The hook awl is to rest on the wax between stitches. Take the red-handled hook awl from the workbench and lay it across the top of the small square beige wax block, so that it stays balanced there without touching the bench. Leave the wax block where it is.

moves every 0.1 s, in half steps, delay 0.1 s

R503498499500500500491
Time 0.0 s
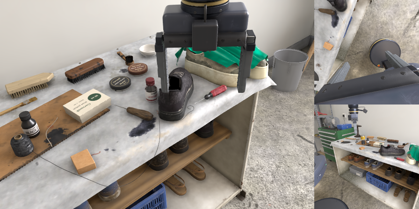C536 R513563343500600500599500488110e547469275

R504502511502502501500
R509506528503506499486
R514514546504510500500
R519520564507514499489
R524530577510518498500
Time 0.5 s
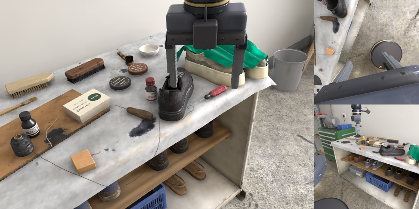C536 R515566351501600502598500482086e546471278

R525540586512524499490
R527546591513528499500
R529550592514530498490
R528552594515532496500
R528552594517534497490
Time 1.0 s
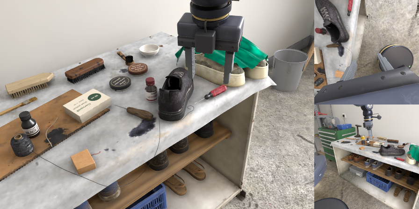C536 R522578375505599512591501459062e543479295

R527550591518534499500
R529550592518534499490
R527548591517532497500
R529546592515530496493
R528546594514530498500
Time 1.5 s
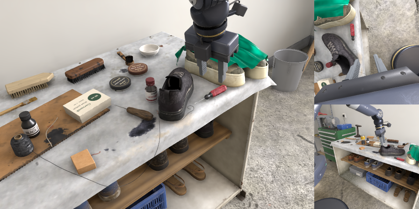C536 R529593403514596524572507431037e541498317

R528546594514528498500
R528544594512522497500
R529544592512516499500
R524542579506510501500
R520542568
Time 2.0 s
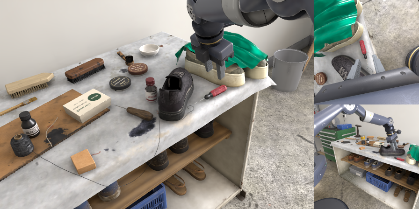C536 R536605426520594529559512420037e540518330

R513538548503500499500
R508534526
R504520511
R503510503
hold
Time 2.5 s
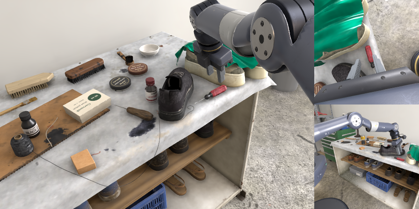C536 R538614436521593530558513420037e541539337

hold
R501498498
hold
hold
R502496496
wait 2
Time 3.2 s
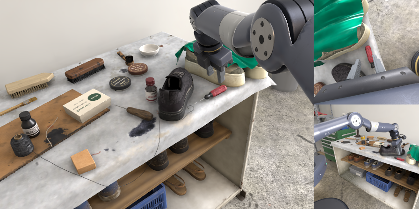C536 R539614436521593530558513420037e541539337

hold
R503510497
R505524498
R507536499
R506540501
R504540500
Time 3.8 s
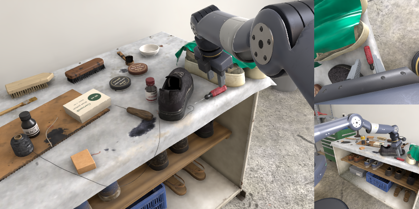C536 R539618436521593530558513420037e542542337

R503536499
R502528496
R502518496
R501508498
hold
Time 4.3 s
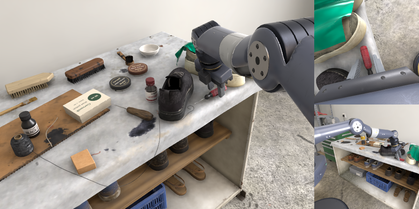C536 R540628436521593530558513420037e542548338

hold
R503496499499500502477
hold
hold
hold
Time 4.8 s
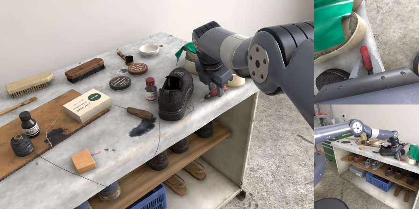C536 R540628436520593530558513420024e542549338

hold
hold
R500484496
R500466496
R498444495
R493432492
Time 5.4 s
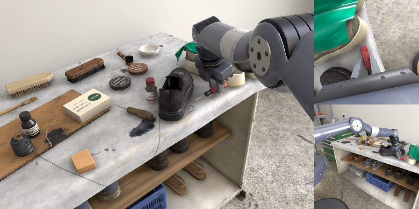C536 R540623436520593530558513420022e542546338

R482416485
R473414477500502500500
R460412467
R447424456
R437438450498502499500
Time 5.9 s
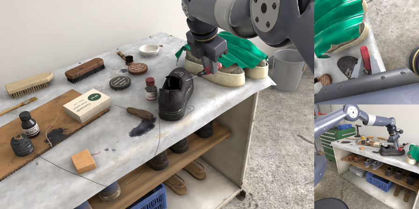C536 R532602430520593530558513419022e539528333

R429454444498504499500
R423468441
R419476437498502499500
R419486437498504499500
R419494437
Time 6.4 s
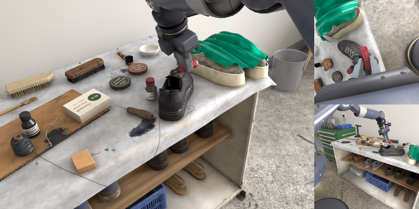C536 R508592413522593528555512418022e527511322

R419502437498504499500
R417504436
R418508439498504499500
R420512439
R418518439500502500500
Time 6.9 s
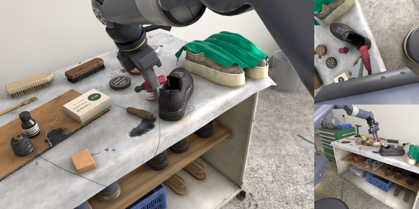C536 R488593398524593526553510416022e518510315

R420518439500502500500
R418520439498504499500
R420524439
R422528440500502500500
R422528440500502500500
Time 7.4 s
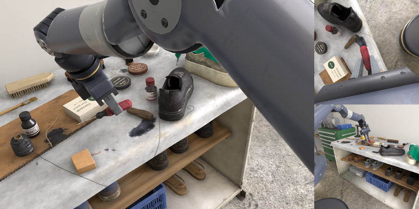C536 R465600382525593525551509414022e505514309

R423532443
R427536447
R439536455
R449536462499500502500
R468530474
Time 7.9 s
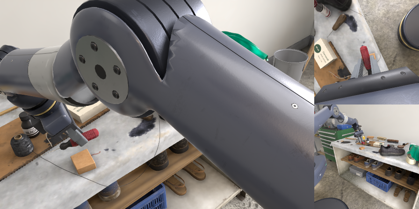C536 R444611367526593525550509414022e491527302

R483524484
R493514492
R497506497
hold
hold
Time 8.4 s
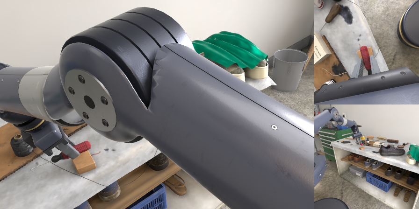C536 R441615365525594525550509414022e489530302

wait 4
R503496499
hold
R503498499
hold
R502500501
R504506506
R508514510
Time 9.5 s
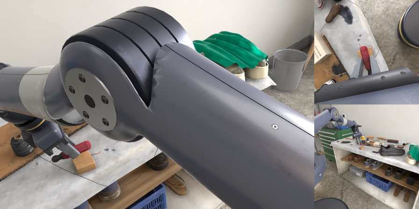C536 R442614365525594525550509414022e490530302

R509520513
R509524515500500500500
R507524510
R505520504
R504514502
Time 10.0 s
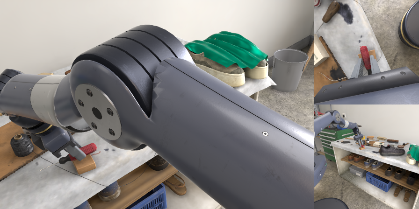C536 R443620369526594524550509414022e490536304

R502512501
hold
hold
R501500498500500500510
R501500498500500500511
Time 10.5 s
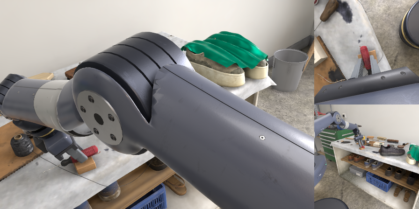C536 R443623369525594525550509414022e490537304

hold
R503494499500500500515
R503484499
R501472498
R499458497
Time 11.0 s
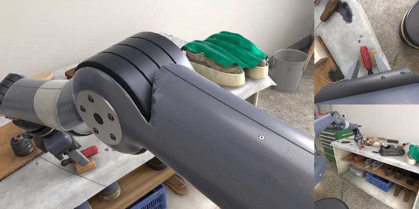C536 R444622369526594524550509414048e490537304

R498448495
R497438492
R495432491
R493432490
R493440490
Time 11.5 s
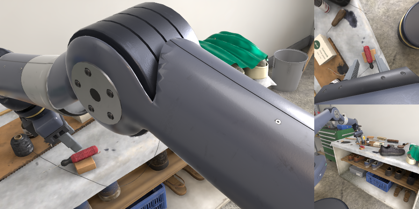C536 R442607368525594524550509414048e491529303

R495452491
R496462494
R500478496
hold
hold
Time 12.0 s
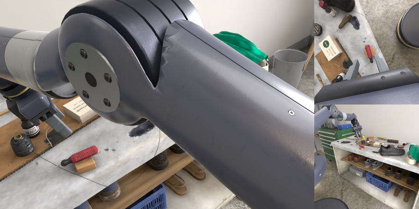C536 R441596367526594524550509414048e491525301

hold
hold
hold
hold
hold
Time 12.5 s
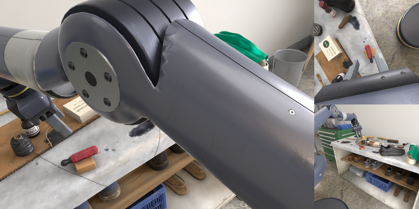C536 R441596367526594524550509414048e491525301

hold
hold
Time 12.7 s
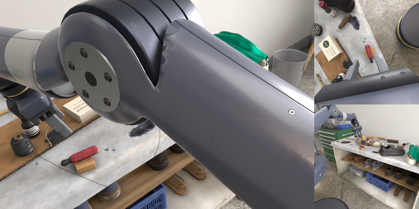C536 R441596367526594524550509414048e491525301

hold
hold
hold
hold
hold
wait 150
done
